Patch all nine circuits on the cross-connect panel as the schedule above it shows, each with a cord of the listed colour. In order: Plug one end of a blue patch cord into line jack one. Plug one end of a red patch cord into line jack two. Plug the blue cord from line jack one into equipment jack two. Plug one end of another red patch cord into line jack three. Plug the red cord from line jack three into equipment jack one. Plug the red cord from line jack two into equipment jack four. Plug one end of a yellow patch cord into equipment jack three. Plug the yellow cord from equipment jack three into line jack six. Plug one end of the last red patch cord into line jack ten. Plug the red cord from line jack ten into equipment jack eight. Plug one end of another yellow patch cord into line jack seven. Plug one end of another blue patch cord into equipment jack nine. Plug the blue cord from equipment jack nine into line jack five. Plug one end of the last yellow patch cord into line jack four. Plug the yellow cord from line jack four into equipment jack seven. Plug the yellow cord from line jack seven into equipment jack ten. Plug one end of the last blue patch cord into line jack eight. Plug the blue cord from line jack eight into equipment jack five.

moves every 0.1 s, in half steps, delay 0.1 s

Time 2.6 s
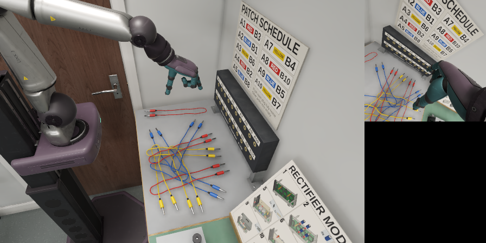C544 R506609405501600502598499521063t515494625i515599626m506544575r490540566l479539560e395532391

R546540569522502495500t500509494i500488488
R551546579526506496500t500511488i500487483
R555556583528510496500t501511484i501489487
R557564588530512496500t501510488i501490494
R555574583530518496500t501512493i501490498
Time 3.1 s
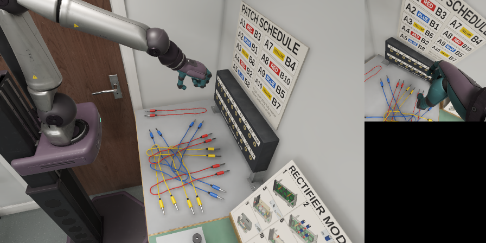C544 R515618421503598517598493518033t516512613i516577609m506544575r490540566l479539560e407533394

R551582579530522498500t500510497i501489499
R544594571528530502500t501511499i501495500
R536602562526534506500i501496500
R529612552521536509500t501504500i500499500
R519616543519536511500t500497499i501494498m500500499r500500499l500500499
